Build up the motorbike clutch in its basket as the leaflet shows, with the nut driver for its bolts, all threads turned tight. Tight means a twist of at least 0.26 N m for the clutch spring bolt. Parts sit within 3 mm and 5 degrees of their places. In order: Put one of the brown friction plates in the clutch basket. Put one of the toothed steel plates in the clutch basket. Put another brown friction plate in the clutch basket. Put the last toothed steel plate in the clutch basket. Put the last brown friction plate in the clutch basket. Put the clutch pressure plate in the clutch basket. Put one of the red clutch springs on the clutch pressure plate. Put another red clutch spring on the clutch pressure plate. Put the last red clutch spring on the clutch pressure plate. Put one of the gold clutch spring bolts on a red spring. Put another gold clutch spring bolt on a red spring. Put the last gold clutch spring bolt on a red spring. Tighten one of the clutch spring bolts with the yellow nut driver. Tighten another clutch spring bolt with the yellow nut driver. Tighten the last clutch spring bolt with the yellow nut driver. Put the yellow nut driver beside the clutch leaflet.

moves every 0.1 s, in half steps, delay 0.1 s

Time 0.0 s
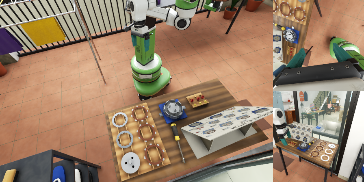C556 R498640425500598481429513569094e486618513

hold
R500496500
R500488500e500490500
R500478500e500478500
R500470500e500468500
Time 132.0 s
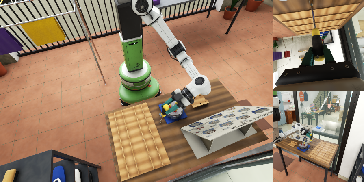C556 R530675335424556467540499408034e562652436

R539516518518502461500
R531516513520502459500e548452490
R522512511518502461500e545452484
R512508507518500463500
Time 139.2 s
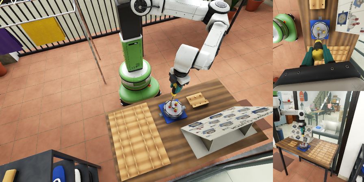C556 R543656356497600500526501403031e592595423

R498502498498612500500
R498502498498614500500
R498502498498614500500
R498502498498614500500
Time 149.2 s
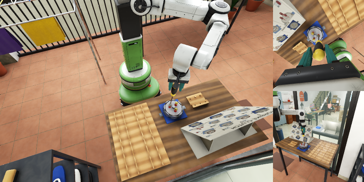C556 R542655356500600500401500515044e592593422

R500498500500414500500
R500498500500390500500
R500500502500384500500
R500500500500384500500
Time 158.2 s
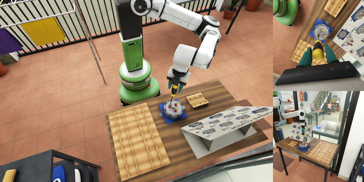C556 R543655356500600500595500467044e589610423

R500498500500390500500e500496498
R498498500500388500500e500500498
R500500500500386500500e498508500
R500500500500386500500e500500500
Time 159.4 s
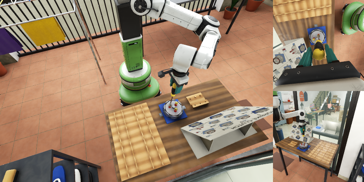C556 R543655356500600500449500586044e588612423

R500500500500474500500
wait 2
R500500500500500500460
R498500500500500500460
R498498500500500500460
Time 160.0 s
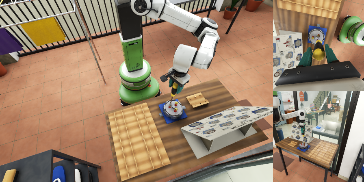C556 R543656356500600500439500579044e587614423

R500498502
R500500502500500500463
hold
R500500500500508500500e506480498
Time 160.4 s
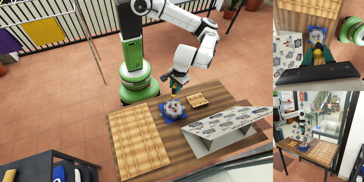C556 R542655356500600500439500579033e587614423

R500500500500548500500e518448499
R500500500500590500500
R500500500500610498500e512456495
R500500500500616498500
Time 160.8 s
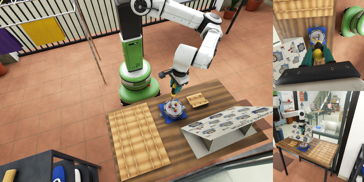C556 R542655356499600500479500598033e590605423

R500500500500616498500
R500500500500616498500e506474496
R502500500500616498500
R502500500498616498500e504470496
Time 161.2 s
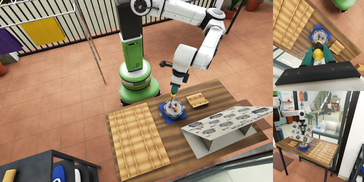C556 R542655356499600500559500581033e591599422

R500500500498616498500
R500500498498616498500
R500500498498618498500e504478498
R500500498498616500500
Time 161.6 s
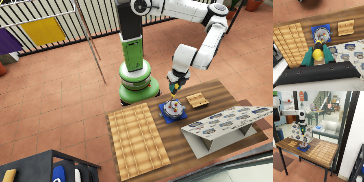C556 R542655356500600501600500509033e592594421

R500500500498616500500e500496500
R500500500498616500500
R500500500498616500500
R500500500498616500500e502498504
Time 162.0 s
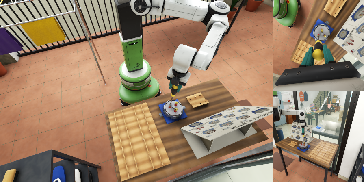C556 R543656356500600501572501431033e592593421

R498500498498616500500
R498500498498616500500e500506502
R500500500500616502500e500510504
R500500500500616502500
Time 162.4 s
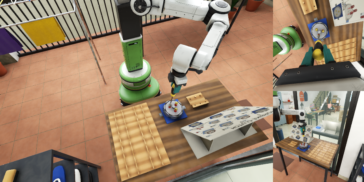C556 R542656356501600501506501400033e592593421

R500500500500616502500
R498500500500616500500e500502500
R498500500500616500500
R500500502500618502500e500512506
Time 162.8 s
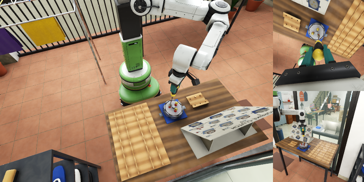C556 R542656356501600500422501437033e592593421

R500500502500616502500
R500500500500608500500
R500500500500570500500
hold
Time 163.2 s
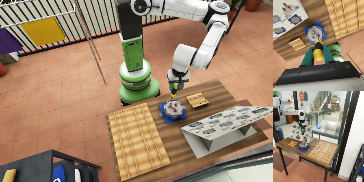C556 R542656356500600500401500512033e592593422

R500500500500504500500
hold
hold
R500500502500500500511
hold
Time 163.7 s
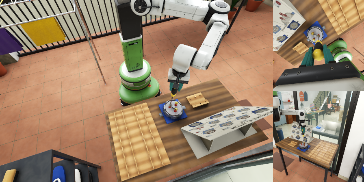C556 R543656356500600500401500517033e592593422

hold
hold
hold
hold
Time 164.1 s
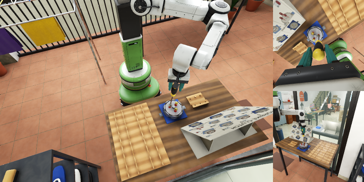C556 R543656356500600500401500517044e592593422

R500500500500474500500
R500500500500430500500e498504498
R500500500500398500500
R500498500500386500500
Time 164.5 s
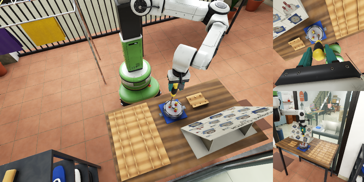C556 R543656356500600500403500474044e592594422

R500498500500384500500
R498500500500384500500
R498500500500384500500e496520500
R500500500500384500500
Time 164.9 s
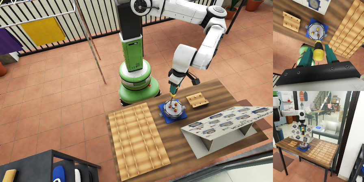C556 R542656356500600500456500410044e591600422

R500498500500384500500
R500500500500384500500
R500500502500384500500e494522502
R500500502500384500500
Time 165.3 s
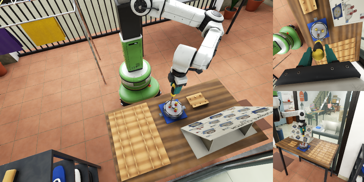C556 R542656356500600500538500408044e590605423

R500500500500384500500
R500500500500384500500
R500498500500386500500e490528500
R500500500500388500500e498506500
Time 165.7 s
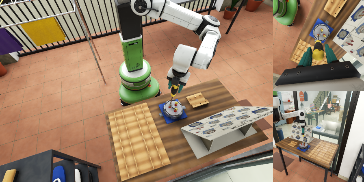C556 R543656356500600500595500468044e588612423

R498500500502390500500e502496498
R500500500500390500500
R500500500500390500500e502496500
R498500500500390502500e502494500
